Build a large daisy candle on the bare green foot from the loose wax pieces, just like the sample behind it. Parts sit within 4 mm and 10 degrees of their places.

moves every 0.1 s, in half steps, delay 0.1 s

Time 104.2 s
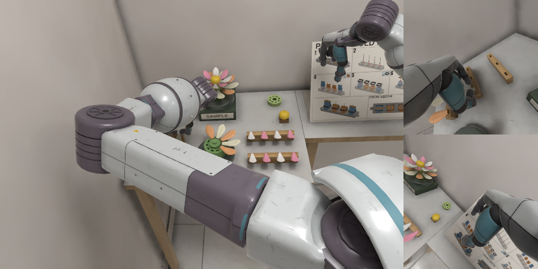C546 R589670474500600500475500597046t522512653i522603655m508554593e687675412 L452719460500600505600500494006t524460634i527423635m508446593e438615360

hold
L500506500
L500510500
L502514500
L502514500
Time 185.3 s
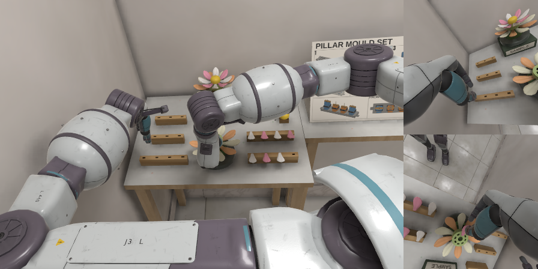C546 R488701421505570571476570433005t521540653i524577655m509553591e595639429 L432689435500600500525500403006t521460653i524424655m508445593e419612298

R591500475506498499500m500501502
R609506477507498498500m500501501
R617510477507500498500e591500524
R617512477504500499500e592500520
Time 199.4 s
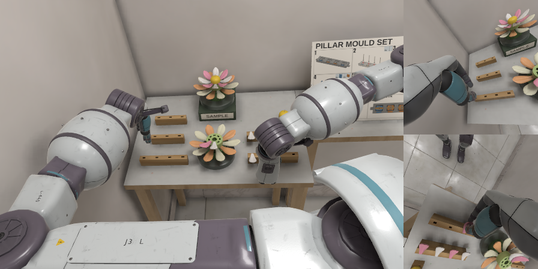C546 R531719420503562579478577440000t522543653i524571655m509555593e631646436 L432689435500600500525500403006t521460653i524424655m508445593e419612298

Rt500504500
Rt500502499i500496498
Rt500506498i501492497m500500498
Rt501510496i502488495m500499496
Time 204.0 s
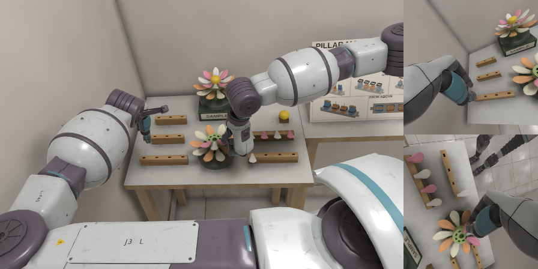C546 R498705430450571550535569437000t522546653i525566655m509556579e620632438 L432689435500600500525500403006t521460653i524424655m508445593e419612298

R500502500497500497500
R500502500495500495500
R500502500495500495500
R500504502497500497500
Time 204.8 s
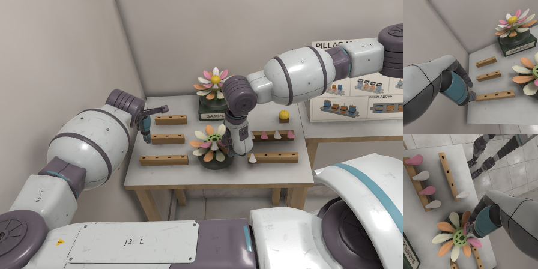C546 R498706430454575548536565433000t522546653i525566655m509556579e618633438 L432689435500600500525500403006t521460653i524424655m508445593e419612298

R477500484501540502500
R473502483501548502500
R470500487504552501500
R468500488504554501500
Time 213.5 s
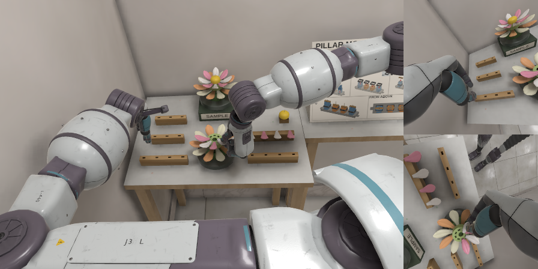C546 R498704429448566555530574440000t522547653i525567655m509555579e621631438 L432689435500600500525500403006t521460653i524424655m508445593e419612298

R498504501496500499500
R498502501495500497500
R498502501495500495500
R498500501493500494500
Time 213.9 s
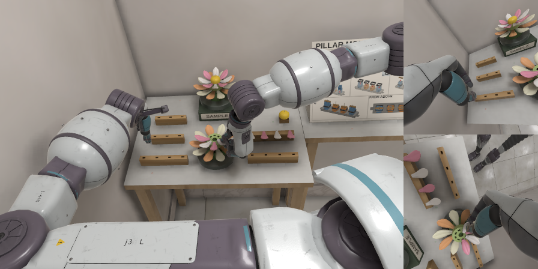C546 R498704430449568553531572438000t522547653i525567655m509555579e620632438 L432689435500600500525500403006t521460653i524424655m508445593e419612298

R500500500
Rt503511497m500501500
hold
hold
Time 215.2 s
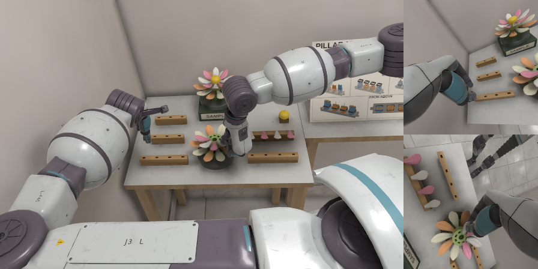C546 R498705430454575548536565433000t522547653i525567655m509556579e618632438 L432689435500600500525500403006t521460653i524424655m508445593e419612298

R491502494500516500500
R484500490501528502500e477498494
R479500487501538502500e469498492
R475500486502546500500
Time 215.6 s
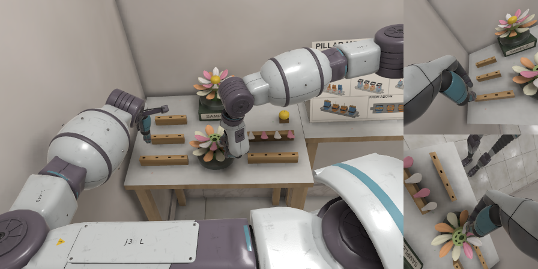C546 R496705429461574554525565428000t522547653i525567655m509556579e613632436 L432689435500600500525500403006t521460653i524424655m508445593e419612298

R471504485504550501500
R468502488506552501500
R469500492504552501500
R470500495504548501500e454532476
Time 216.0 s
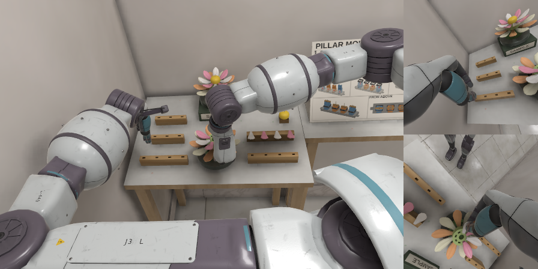C546 R491706427481573566500567426000t522547653i525567655m509556579e604633434 L432689435500600500525500403006t521460653i524424655m508445593e419612298

R474500498504544501500e461540476
R480502499504532501500
R487500501504520501500t502509497i501492497
R494500499t500503499i500497499
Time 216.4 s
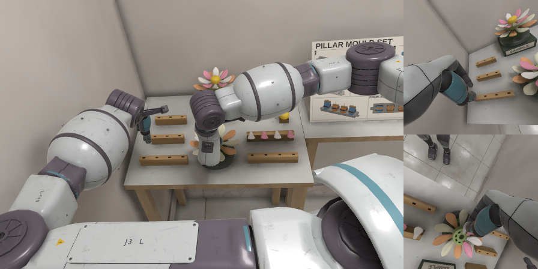C546 R487706426503571571477569431000t522547653i525567655m509556579e595639429 L432689435500600500525500403006t521460653i524424655m508445593e419612298

R500500500500502502500t500499500i500501500
hold
R500500500500500500500t500499500i500501500
hold
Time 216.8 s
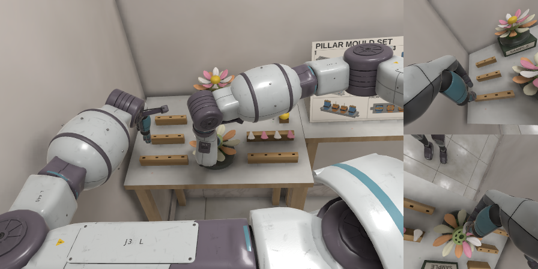C546 R486706426505571571474569433000t522546653i525569655m509556579e595639429 L432689435500600500525500403006t521460653i524424655m508445593e419612298

Rt501497500i500503500
Rt500493500i499508500m500499504
Ri499507500m500497505
Rt500497500m500496507
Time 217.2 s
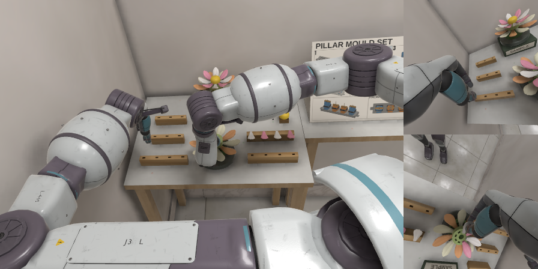C546 R486706426505570571474569433001t522543653i525572655m509556580e594639429 L432689435500600500525500403006t521460653i524424655m508445593e419612298

Rm500500507
Rt500501500
Rm500501503
R499494494m500500503
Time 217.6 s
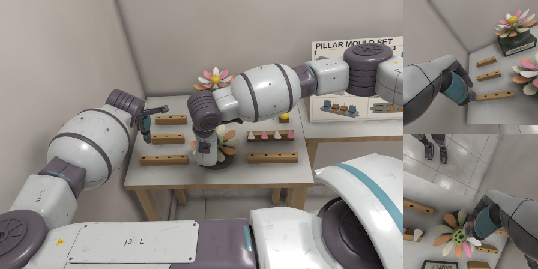C546 R486706426505570571474569433005t522540653i524576655m509554589e594639429 L432689435500600500525500403006t521460653i524424655m508445593e419612298

R501488488m500500503
R505480481
R512476476m499500502
R537478484502500500500
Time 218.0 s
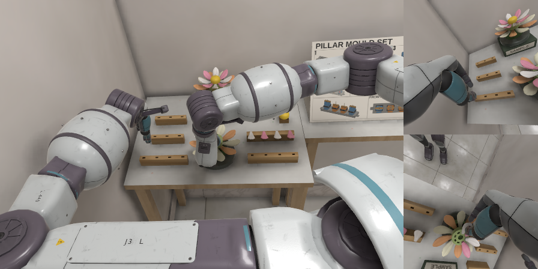C546 R486703424505570571474569433005t522540653i524576655m509554591e594638429 L432689435500600500525500403006t521460653i524424655m508445593e419612298

R566488498504500499500
R594498513504498499500
R610506521504498499500
R619510525505498497500e608494529
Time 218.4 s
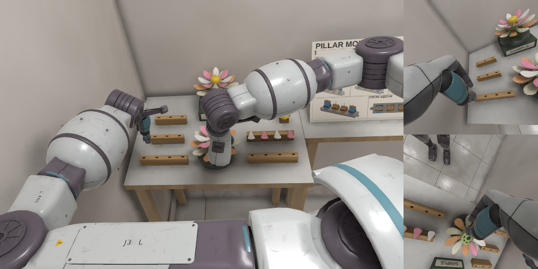C546 R499700423504568573474571435005t522540653i524576655m508554593e606637433 L432689434500600500525500403006t521460653i524424655m508445593e419612298

R618510525505498497500e610490523
R616508524505500497500e611492517
R618510523505500497500e613494511
R618512523505498497500
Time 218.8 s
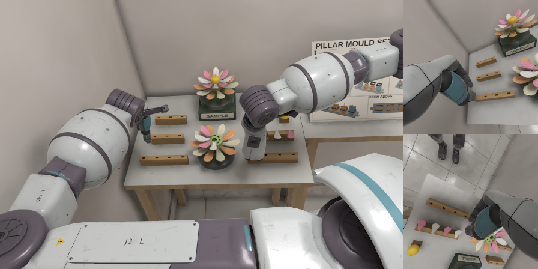C546 R524702428503565576476574437005t522540653i524576655m508554593e630636439 L432689435500600501525501403006t521460653i524424655m508445593e419612298

R616512524505498497500
R601518525505500497500
R581526522504500499500
R549536520
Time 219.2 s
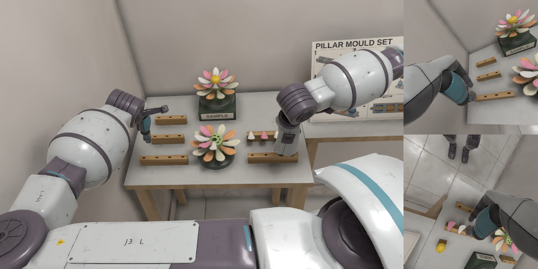C546 R548705434503562578478577440005t522540653i524576655m508554593e654635439 L433689435500600500525501403006t521460653i524424655m508445593e419612298

R524544518
R507540512500500498500
R502526509
R499512504
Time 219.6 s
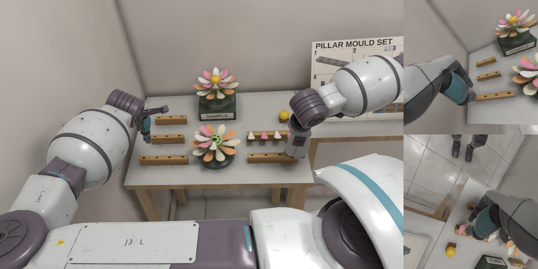C546 R555713438503561579478577441005t522540653i524576655m508554593e662639437 L432689435500600500525500403006t521460653i524424655m508445593e419612298

R500504500
hold
hold
hold
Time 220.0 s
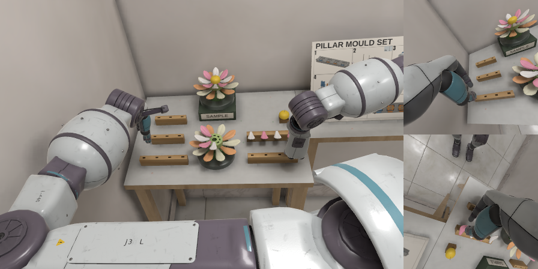C546 R555714438503561579478577441005t522540653i524576655m508554593e662639437 L432689435500600500525500403006t521460653i524424655m508445593e419612298

R501504506
R500508510
R500514516500502500500e498498500
R501518521
R501516521
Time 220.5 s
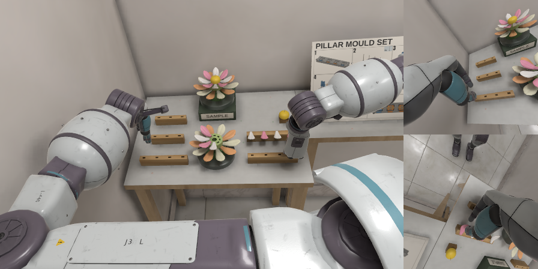C546 R555716440503561579478577441005t522540653i524576655m508554593e662639437 L432689435500600500525500403006t521460653i524424655m508445593e419612298

R500516516
R501510513
R500506508t500501500i500498500
Rt500505500i501495500
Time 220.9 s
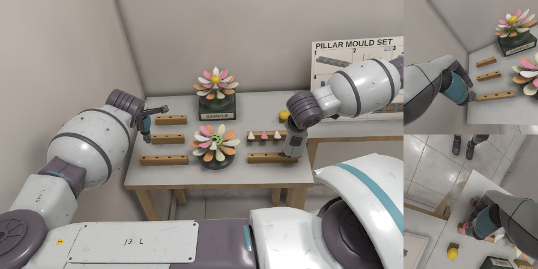C546 R555719444503562579478577441005t522540653i524576655m508554592e662640436 L432689435500600500525500403006t521460653i524424655m508445593e419612298

R501504504
Rt500504500i501495500
Rt500504500i500495500
Rt500504500i500495500
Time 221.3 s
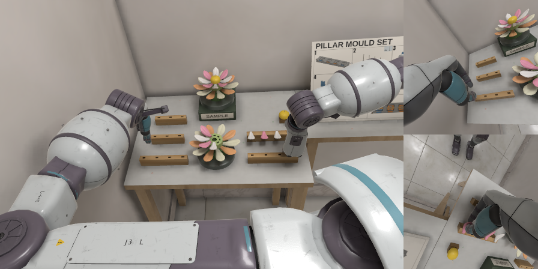C546 R555719444503562578477577440000t522544653i525571655m508553592e662640436 L432689434500600500525500403006t521460653i524424655m508445593e419612298

Rt499504500i500495500
Rt500502499i501497499
Rt500506498i501493497m500501498
Rt501510496i502489495m501500496
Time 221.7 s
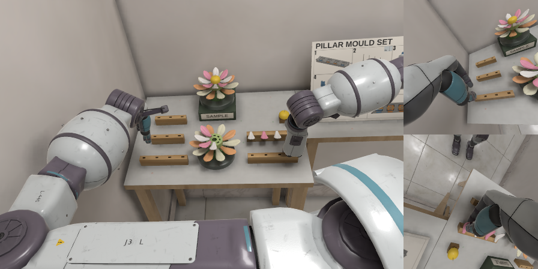C546 R555719444503562579477577440000t521546654i524568656m508553592e662640436 L432689434500600500525500403006t521460653i524424655m508445593e419612298

Rt502513496
R500500502t502517495i502490496m500500496
R500494500t501511498i501490498m500500496
R500486500t501506499i501492499m500500496
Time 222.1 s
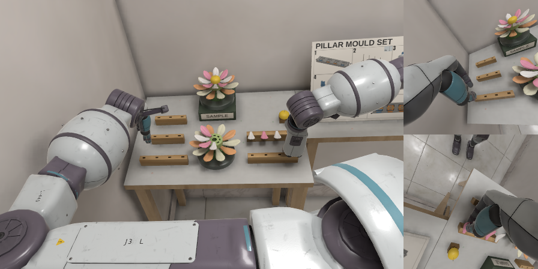C546 R555719444503561579478577441000t521547653i525567655m509554588e662640436 L432689435500600500525500403006t521460653i524424655m508445593e419612298

R496476499m500500496
R483464496500494500500
R464456489498484500500t502508498m500501498
R438452483498474500500
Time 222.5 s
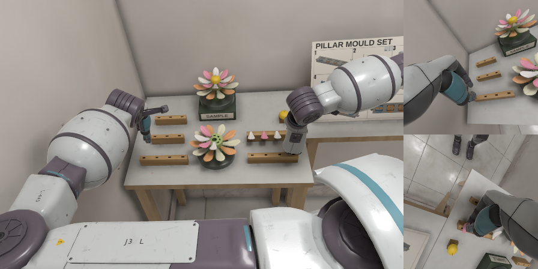C546 R554714444502561579479577440000t521546654i525566655m509554583e661638437 L432689435500600500525501403006t521460653i524424655m508445593e419612298

R416450480498466500500
R405452477498462500500
R401454476498460500500t502510497e427468513
R399462475496458499500t502512497i501493498m500501499e424470508
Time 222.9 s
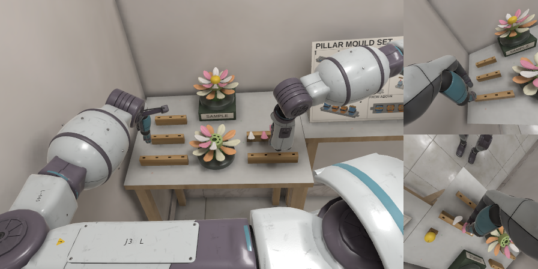C546 R537704439484562576493577436000t521545654i525565655m509555582e650632440 L432689435500600500525500403006t521460653i524424655m508445593e419612298

R397470475496458499500t502510497i501495498
R395484474498456500500t502511497i501493498m500501498
R399500475498456500500t502510497i501494498
R414508481498464500500t502511497i501493498
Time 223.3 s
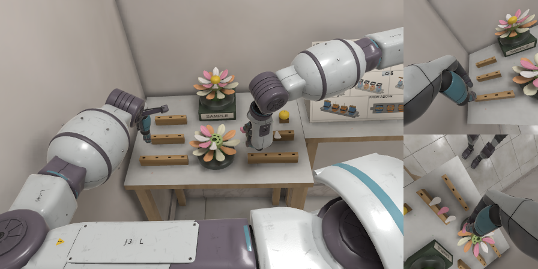C546 R514698433462565566515575436000t521546654i525565655m509556581e633628440 L432689435500600500525500403006t521460653i524424655m508445593e419612298

R433512486500472500500t502512496i501492497m500500499
R461516490500484502500t502514496i501491497
R484512496500492502500t502512496i501492497
R498506500t502513496i501492497
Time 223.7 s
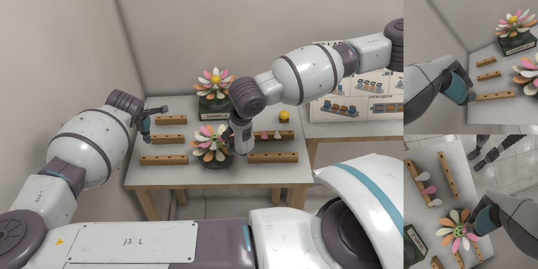C546 R498701429449565556529574439000t521546654i525565655m509556579e621630439 L432689435500600500525500403006t521460653i524424655m508445593e419612298

Rt502510498i500496499
Rt502509498m500500501
Rt502510497
Ri501494498m500499502
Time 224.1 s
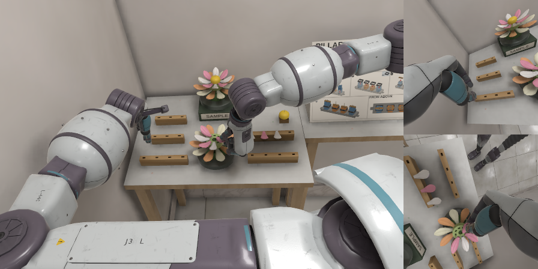C546 R498701429448565555529574440000t521546654i525566656m509556579e621630439 L432689435500600500525500403006t521460653i524424655m508445593e419612298

hold
hold
hold
R500506498
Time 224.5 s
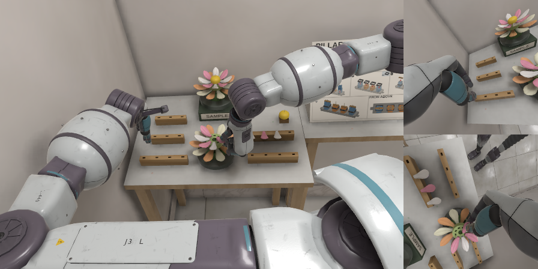C546 R498701429448565555529574440000t521547653i525568656m509555581e621630439 L432689435500600500525500403006t521460653i524424655m508445593e419612298

R499512498502502500500
R499512498
R500508498
R500506500
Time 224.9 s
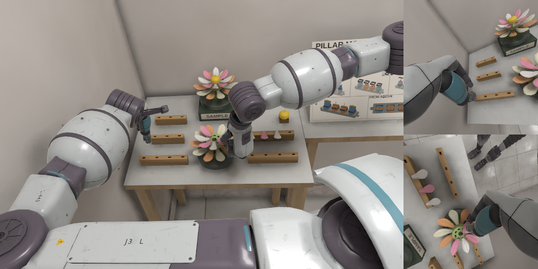C546 R498703429449565556528575440000t521547653i525568656m509555581e621631438 L432689435500600500525500403006t521460653i524424655m508445593e419612298

R500506500
R500504500
hold
R498502501
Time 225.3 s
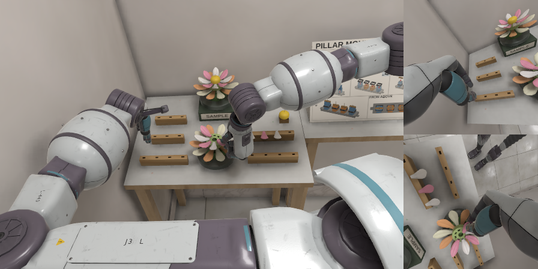C546 R498704429449565556528575440000t521547653i525568656m509555581e621632438 L432689435500600500525500403006t521460653i524424655m508445593e419612298

R498502501497500497500
R498502501493500494500
R500502502493500494500e492492500
R500502502495500497500
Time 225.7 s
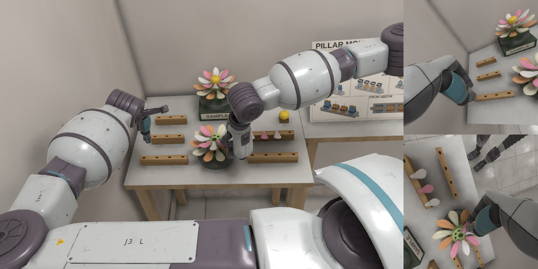C546 R498704429450567555530573438000t521547653i525568656m509555581e620632438 L432689435500600500525500403006t521460653i524424655m508445593e419612298

hold
hold
hold
Rt502507499
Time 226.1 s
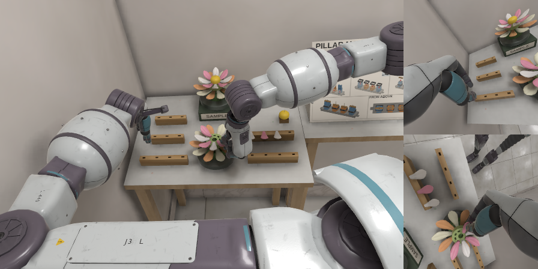C546 R498705429451569553531571437000t521547653i525568656m509555581e619631438 L432689435500600500525500403006t521460653i524424655m508445593e419612298

hold
hold
hold
R500500500499500498500
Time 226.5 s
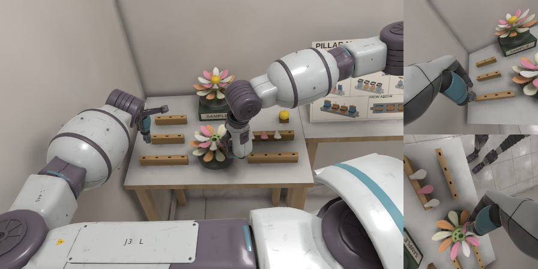C546 R498705429451569553531571437000t521547654i525568656m509555581e619631438 L432689435500600500525500403006t521460653i524424655m508445593e419612298

R500500500497500497500
R500502502495500495500
R500504502493500494500
R498502500493500494500
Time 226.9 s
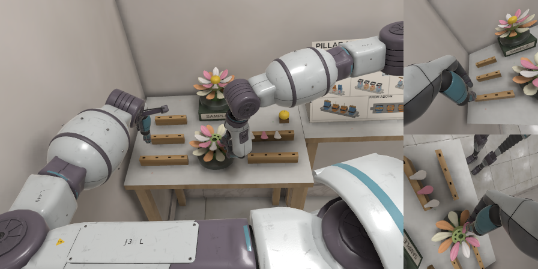C546 R498705429452571552533569435000t521548654i525568656m509555581e618631438 L432689435500600500525500403006t521460653i524424655m508445593e419612298

R498502500495502497500
R496502499499506498500
R493502496500514500500
R486502490502526500500t503508497i501491497
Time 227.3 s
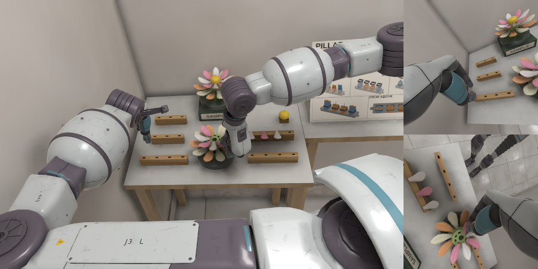C546 R498705429455574550533566432000t521548654i525568656m509555581e617631437 L432689435500600500525500403006t521460653i524424655m508445593e419612298

R479504487502538500500t503507498i501492498
R472502487504544501500i501491498
R470502489503548503500i501492498
R467502490503550503500i501492498
